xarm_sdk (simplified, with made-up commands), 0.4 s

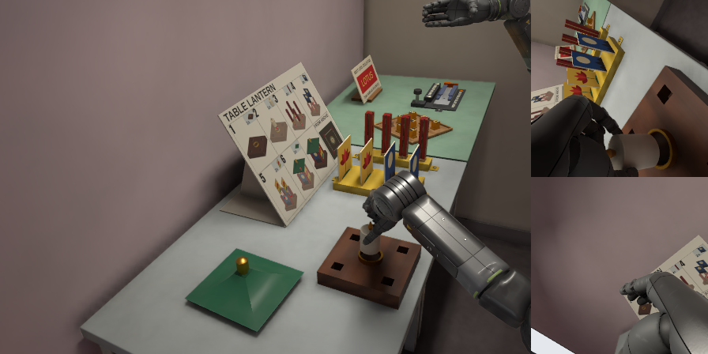R 442 -251 492, 16 99 3, 99 -17 3, 96, tips 15 -12 123, 21 106 124, 4 106 125, -13 107 122, -28 104 102. L 497 227 110, 48 -3 -88, 5 100 0, 24, tips 15 -19 124, 15 -72 125, 7 -45 63, -10 -42 56, -22 -41 51. Base. Camera 288 1020 725, 44 -75 -49, -88 -46 -9
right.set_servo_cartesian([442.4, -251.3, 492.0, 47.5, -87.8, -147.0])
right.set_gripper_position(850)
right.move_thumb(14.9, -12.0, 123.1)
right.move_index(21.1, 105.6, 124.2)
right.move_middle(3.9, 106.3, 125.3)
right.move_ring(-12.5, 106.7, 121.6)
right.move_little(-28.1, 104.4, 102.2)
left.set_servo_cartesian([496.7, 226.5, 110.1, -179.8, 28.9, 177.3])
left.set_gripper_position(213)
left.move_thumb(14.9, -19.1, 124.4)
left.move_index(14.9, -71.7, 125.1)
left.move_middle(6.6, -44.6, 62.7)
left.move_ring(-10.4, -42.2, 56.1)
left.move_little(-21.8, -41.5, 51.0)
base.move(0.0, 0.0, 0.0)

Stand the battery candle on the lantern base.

right.set_servo_cartesian([442.4, -251.3, 492.1, 48.8, -87.8, -148.3])
left.set_servo_cartesian([496.8, 224.7, 110.3, -179.8, 28.8, 177.3])
left.set_gripper_position(78)
left.move_thumb(16.0, -39.7, 120.1)
left.move_index(17.3, -51.6, 119.9)
left.move_middle(6.6, -44.1, 63.4)
left.move_ring(-10.7, -42.4, 55.8)
left.move_little(-21.1, -40.6, 51.7)
